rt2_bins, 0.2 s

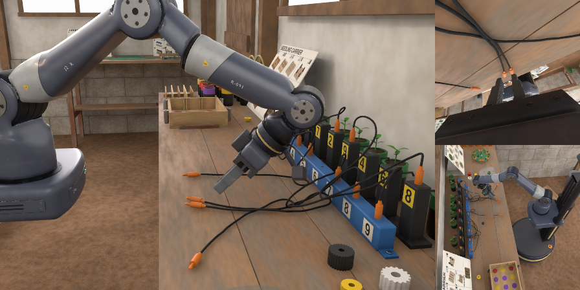R 496 -170 55, -62 26 -74, -39 -92 0, 21. Base. Camera 391 -924 373, 12 95 -30, 99 -12 0

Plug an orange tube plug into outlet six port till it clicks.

0 123 127 124 130 134 126 207 128 128 128
